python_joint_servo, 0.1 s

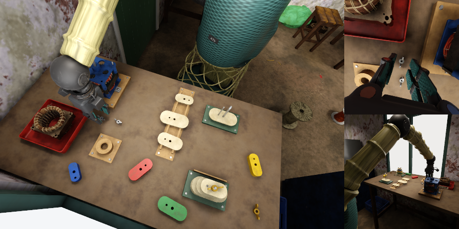R joints 136 -5 12 77 -6 -59 91, 875 -63 52, 0 0 -100, -97 -24 0, 36. Torso joints 406. Camera 938 293 642, -38 -23 -89, -66 75 9
arm.servo_j([2.368, -0.081, 0.212, 1.340, -0.103, -1.030, 1.590])
arm.gripper.move(0.036)
torso.move(0.406)

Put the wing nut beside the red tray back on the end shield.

arm.servo_j([2.352, -0.082, 0.211, 1.350, -0.107, -1.003, 1.594])
